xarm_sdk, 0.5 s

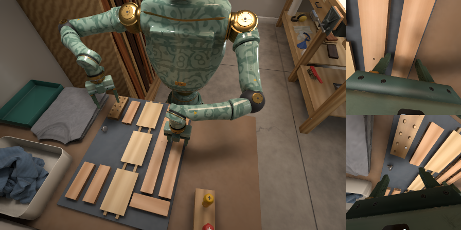R 386 -297 948, 21 15 -97, -57 82 0, 80. L 460 55 840, 1 0 -100, 1 100 0, 66. Base. Camera 838 145 1569, -57 -16 -80, -23 97 -3
right.set_servo_cartesian([386.1, -297.4, 947.5, 180.0, 14.7, -145.0])
right.set_gripper_position(618)
left.set_servo_cartesian([460.2, 54.8, 839.7, 179.9, 0.5, 179.6])
left.set_gripper_position(510)
base.move(0.0, 0.0, 0.0)

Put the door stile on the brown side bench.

right.set_servo_cartesian([386.2, -297.4, 947.5, 180.0, 14.7, -145.0])
left.set_servo_cartesian([459.6, 55.7, 830.2, 179.9, 0.7, 179.6])
